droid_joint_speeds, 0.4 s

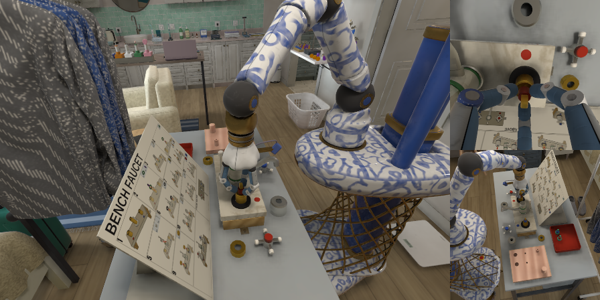R joints -19 31 24 99 -15 53 -23, 439 282 113, 0 0 -100, 31 95 0, 19, tips 0 -19 145, 14 8 145, -15 8 145. Torso joints 518. Base. Camera 446 729 536, 6 -83 -56, -100 -4 -4

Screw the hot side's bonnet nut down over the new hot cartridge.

[0.11, 0.00, 0.29, -0.26, -0.10, 0.33, -0.97, 0.64, 0.000, -0.020, 0.002, 0.021, 0.013, 0.003, -0.018, 0.013, 0.002, 0.000, 0.000, 0.000, 0.000]
